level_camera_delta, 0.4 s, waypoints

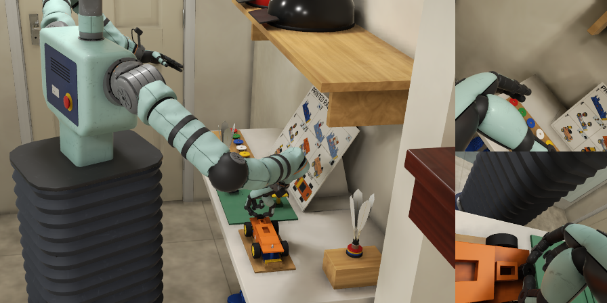R 121 892 1493, 9 99 -5, -87 10 49, 6, tips 9 26 90, 16 51 92, 6 38 53. L -170 641 2086, 80 25 -54, -45 -34 -83, 81, tips 13 10 103, 18 -89 104, 3 -89 105. Base. Camera 1747, 1 42 91, 100 -3 0

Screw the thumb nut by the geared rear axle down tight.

R501502501500501500501t500498500i500501500m500500501 L501500501
